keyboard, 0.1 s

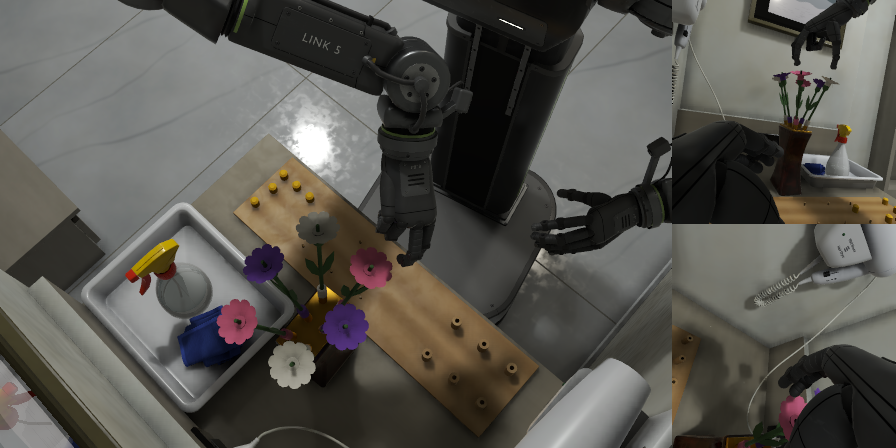R 25 814 330, -30 95 -9, 27 0 -96, 65, tips 13 1 105, 20 78 106, 5 79 105, -8 34 55, -18 33 50. L 255 987 419, -82 47 33, 53 40 75, 81, tips 13 11 103, 17 -89 104, 3 -90 106, -11 -90 102, -24 -88 86. Base. Camera 1912, -6 92 38, 100 6 0

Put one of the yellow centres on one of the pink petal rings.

R> a4 f18 w12 l1
